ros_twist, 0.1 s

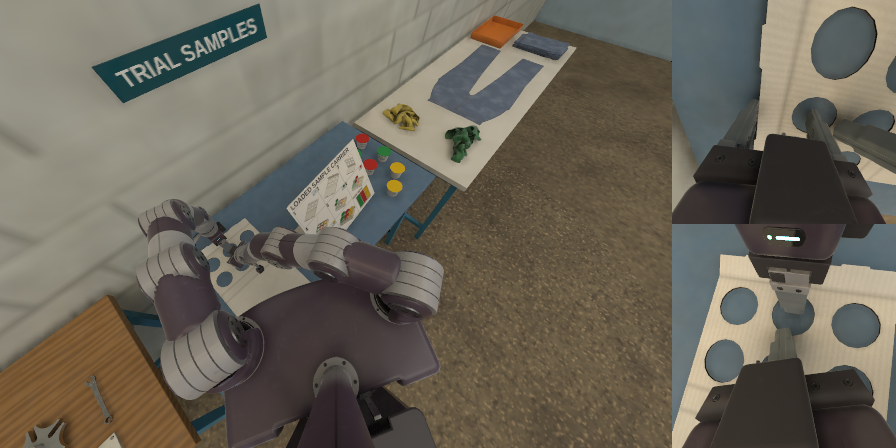R 452 292 21, 43 51 -75, 77 -64 0, 0. L 531 334 19, 3 2 -100, -86 -50 -3, 69. Base. Camera 5 -17 919, 45 -14 -88, -30 -95 0

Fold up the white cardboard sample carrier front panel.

right_twist: {linear: {x: 0.000, y: 0.000, z: 0.000}, angular: {x: 0.00, y: 0.00, z: 0.00}}
right_gripper: {position: 0.000}
left_twist: {linear: {x: -0.006, y: -0.004, z: 0.032}, angular: {x: 0.00, y: 0.00, z: 0.00}}
left_gripper: {position: 0.066}
cmd_vel: {linear: {x: 0.000, y: 0.000}, angular: {z: 0.00}}
